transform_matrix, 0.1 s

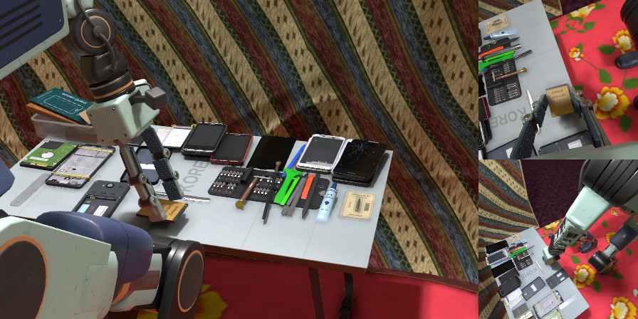R 391 -58 47, -1 -35 -94, -100 7 -1, 52. Camera -516 -461 644, 84 26 -48, 28 -96 -2
matrix: -0.074 -0.997 -0.013 0.391 -0.934 0.074 -0.350 -0.058 0.350 -0.014 -0.937 0.047; gripper: 0.052

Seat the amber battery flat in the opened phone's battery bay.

matrix: 0.074 -0.997 0.038 0.391 -0.931 -0.083 -0.355 -0.047 0.357 -0.009 -0.934 0.051; gripper: 0.048
